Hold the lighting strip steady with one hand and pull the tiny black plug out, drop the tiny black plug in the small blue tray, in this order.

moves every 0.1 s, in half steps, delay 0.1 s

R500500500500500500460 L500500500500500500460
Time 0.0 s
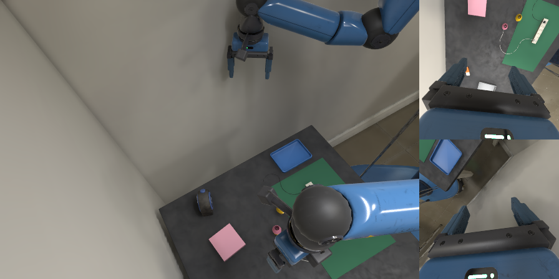C556 R500674415491599493401492514094e580642410 L513666287491600502585506553094e594628298

R494502489495496506460 L504504506502500501460
R485506474486492518460 L511508514505500502460
R476514450471488531500 L522518525511502505500
R470518425457484542460 L532526536516502507460
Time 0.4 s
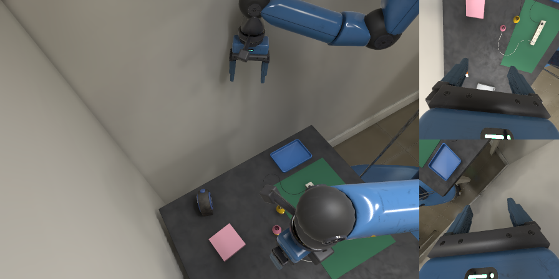C556 R497675411483597485402484511071e582642410 L515668289490599505585506553081e596629298

R474520412450488548460 L538532543517502510466
R483520407445496545472 L537534545517502510500
R495520408443504538500 L537534545518502508500
R507520411446512533500 L535534544518502508500
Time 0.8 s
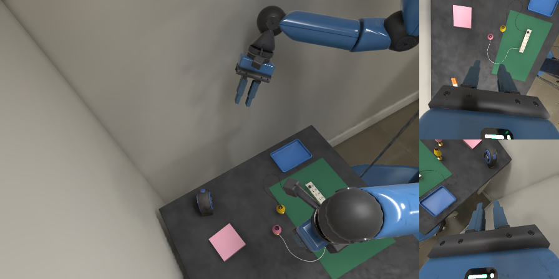C556 R492680391456574449411458516022e595645409 L523675298483597518585505552040e607636300

R520520417446518526500 L533536543520502509500
R532518424449524521500 L533536543520502509500
R544520432454528514500 L534538542518502508500
R552522438459528508500 L533538543518502508500
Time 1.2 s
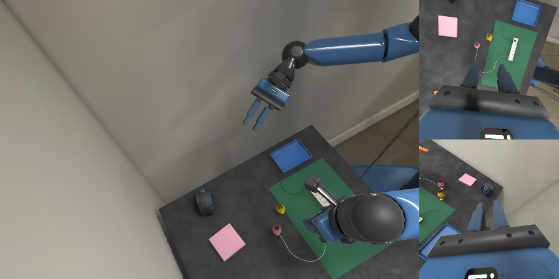C556 R497684373436541435424455547022e611645407 L530683308477592532586503551040e620641302

R556524444465528500500 L531538543520502509500
R560526450470528493500 L529538542520502509500
R559526456476524489500 L527538538516502507500
R556526464483518488500 L522536534514502508500
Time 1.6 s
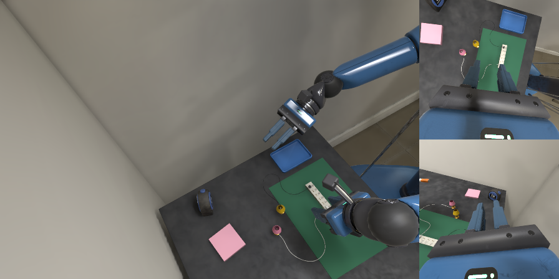C556 R510690361423527442436471571022e626643411 L537692317472585546586501550040e631644304

R551524468489514486500 L519534531514502508500
R557532466492514479500 L520538533516502507500
R564536465494514473500 L519542535518502508500
R560538468500512471500 L515542531516502507500
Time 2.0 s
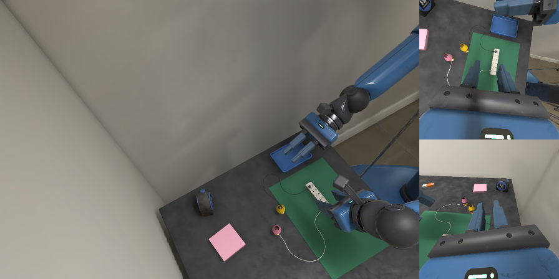C556 R522696354421533449443486581022e630642420 L541700325468577556587501549040e638645306

R554542474503510469500 L510538526515502507500
R546544475505508469500 L507536523513502506500
R536546479507508470500 L504536520511500505500
R524546485507510470500 L500532515510500507500
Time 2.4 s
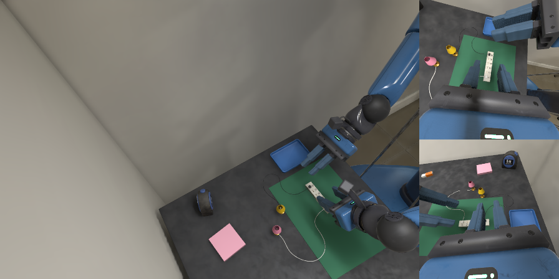C556 R534705348426552457447496585022e626641428 L544709331465569564588500548040e639645306

R513536491506510476500 L498522510508502506500
R504522495504508486500 L498512504
hold
R500500500501500498500 L502500501
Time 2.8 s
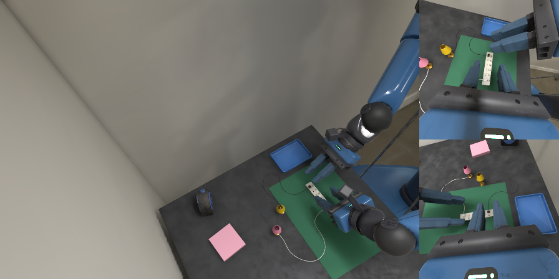C556 R536712346432564464453500588022e621642426 L543713333464564567588500547040e637645306

hold
hold
R496506494 L498516505
R493514490 L496532509
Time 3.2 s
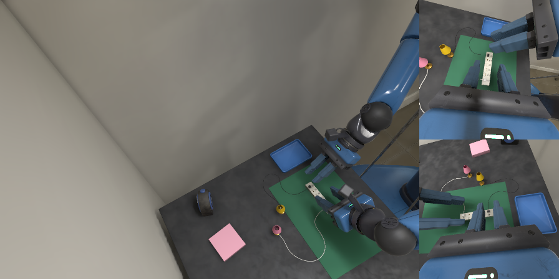C556 R536713346433564464453500588022e621643425 L543714333464565567588500547040e638645306

R493522490 L497538507503498499500
R493526490 L498538505503498499460
R495526491 L498530504500500500500
R498522495 L499518502
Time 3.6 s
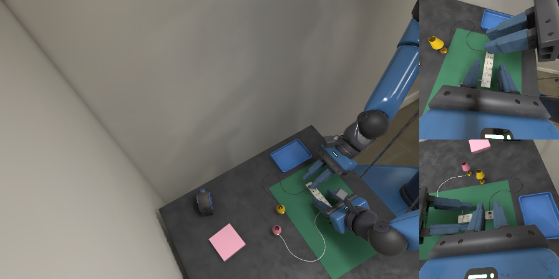C556 R534718344433564464453500588022e618644422 L543722335464564568588499548040e633644305

R499516497 L502510501
R501514498
R500510500
R500506500
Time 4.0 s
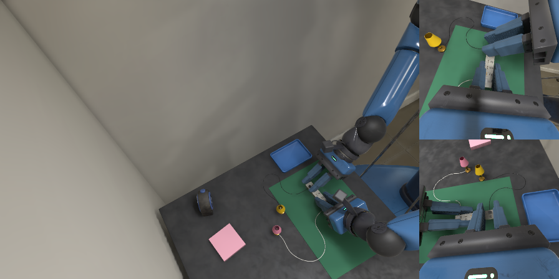C556 R534722343433564464452500588022e616644420 L543724335464564568588500548019e631644305

L500504500
L500510500
hold
hold
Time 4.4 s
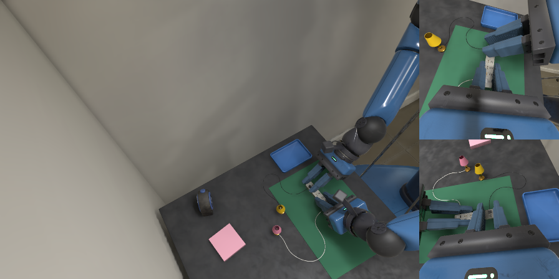C556 R534722343433564464452500588022e616644419 L543724335464564568588500548019e630644305

hold
hold
hold
hold
R496502498
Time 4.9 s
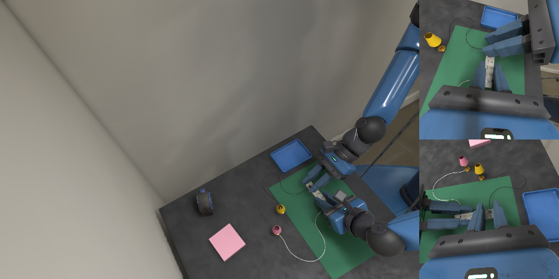C556 R534722343433564464452500588022e616644419 L543724335464564568588500548019e630644305

hold
R498502499500500500500
hold
hold
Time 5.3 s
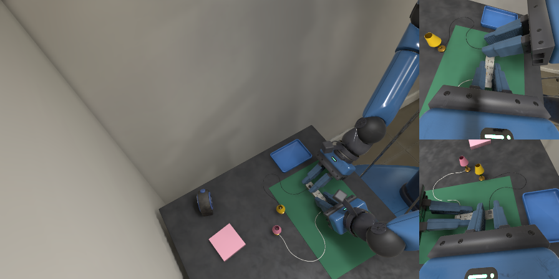C556 R534722343432564464452500588022e616644419 L543724335464564568588500548019e630644305

R500502500500500500478
R502502501
hold
R498500499
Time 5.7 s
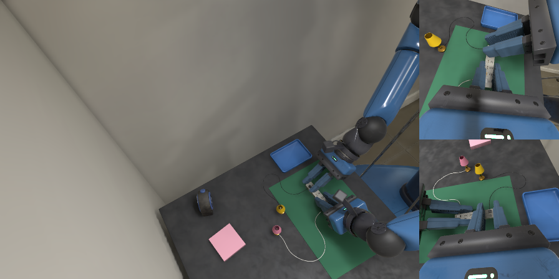C556 R535722343432564463453500588022e616644419 L543724335464564568588500547019e630644305

R498496499
R498492499
R498484499
R498480499
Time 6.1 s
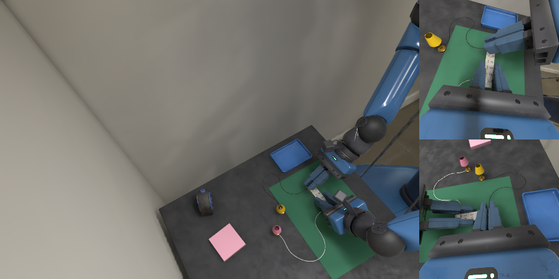C556 R535721343432564464452500588007e616644420 L543724335464564568588500548019e630644305

R500490500
R498498499
hold
hold
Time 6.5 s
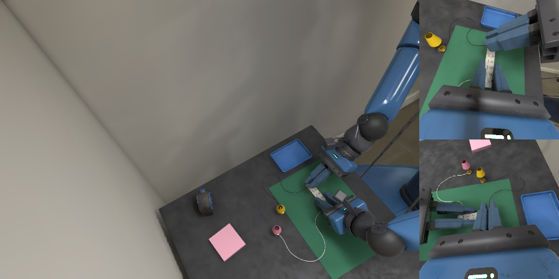C556 R535719343432564464452500588007e617644421 L543724335463564568588500548019e630644305

R495486511500504500500
R489474526499508497500
R478472554501512498500
R469478578500514500500
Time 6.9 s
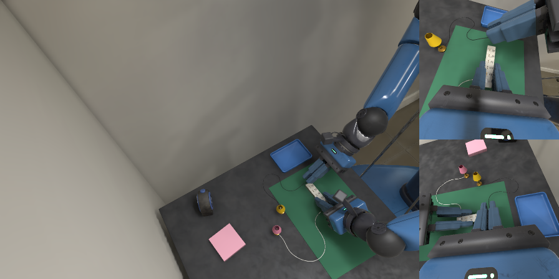C556 R533715348432565466456501590007e619643422 L542724335463564568588500548019e630644305

R466492590499516502500
R466510590502518501500
R472524573502516501500
R477530551500512500500
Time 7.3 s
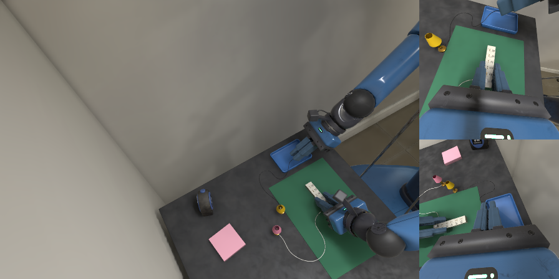C556 R526715367428564474467501594007e628642422 L542724335463564568588500548019e630644305

R486526531500508500500
R493520515
R498512505
hold
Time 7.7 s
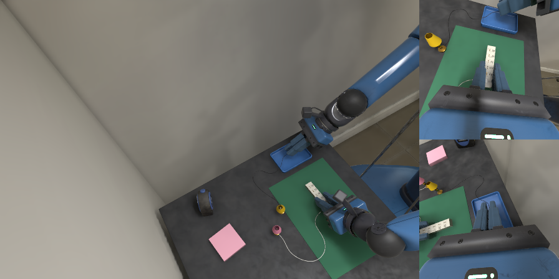C556 R524720373427564478472501596007e628642419 L542724335464564568588500548019e630644305

hold
R498510499 L502504501
R498518499500500500521 L502500501498500499521
R498512499 L502498501
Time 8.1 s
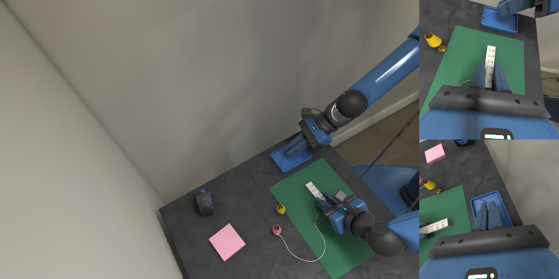C556 R524721373427564478472500596007e627642418 L543724335463564568588500548019e631644305

L500498500500500500500
hold
hold
hold
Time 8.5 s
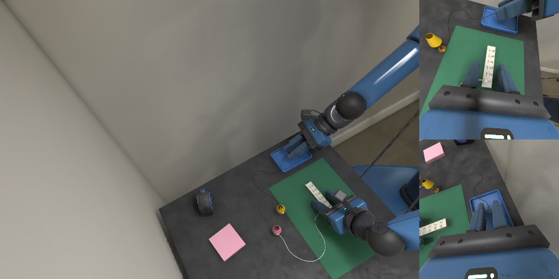C556 R524722373427564478472501596026e627643418 L543724335463564568588500548040e631644305

R500498500 L500498500
R502484501 L501482498
R504462500500500500532 L503462497500500500520
R516434503 L510436487
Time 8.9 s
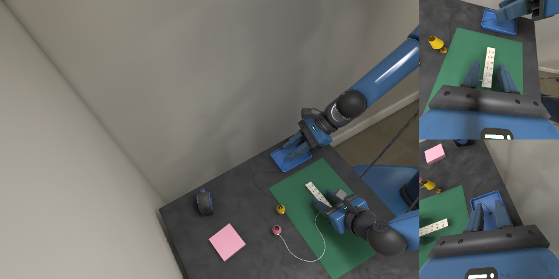C556 R524720373427564478472501596035e628642419 L542721335463564568588500548040e632644305

R531416509 L516416474
R543418513 L521418463
R546430514 L522432460
R534454511 L517454466
